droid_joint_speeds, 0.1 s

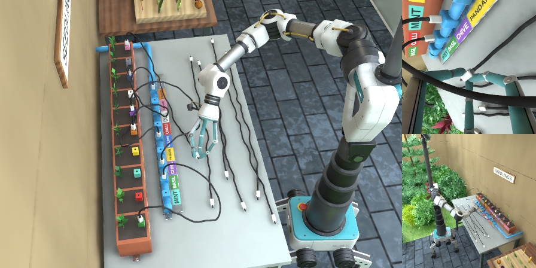R joints 62 50 -81 94 -81 38 -5, 576 -22 855, 26 67 -69, -77 -29 -57, 8, tips 0 -14 198, -3 7 194, -9 6 198. Torso joints 360. Base. Camera 569 1016 2294, 0 -62 -78, -100 0 0

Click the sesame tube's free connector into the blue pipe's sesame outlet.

[0.02, 0.09, 0.00, 0.13, -0.04, 0.00, 0.08, 0.88, 0.000, 0.000, 0.000, 0.000, 0.000, 0.000, 0.000, 0.000, 0.000, 0.000, 0.000, 0.000, 0.00]
